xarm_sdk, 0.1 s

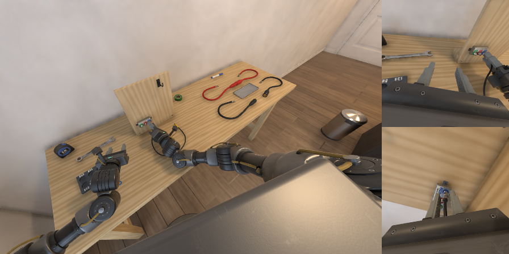R 684 0 935, 95 30 0, 16 -50 -85, 23. L 560 181 967, 91 -4 -42, -4 -100 0, 50. Base. Camera 121 -27 1534, 59 -23 -77, -36 -93 0
right.set_servo_cartesian([684.4, 0.4, 934.9, -89.9, -31.6, -72.4])
right.set_gripper_position(178)
left.set_servo_cartesian([560.5, 180.7, 967.4, 179.5, -65.2, -2.1])
left.set_gripper_position(389)
base.move(0.0, 0.0, 0.0)

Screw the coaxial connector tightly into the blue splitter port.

right.set_servo_cartesian([684.1, -0.5, 934.7, -89.9, -54.8, -72.4])
right.set_gripper_position(217)
left.set_servo_cartesian([560.6, 180.5, 967.5, 179.2, -65.2, -1.9])
base.move(-0.1, 0.0, 0.0)
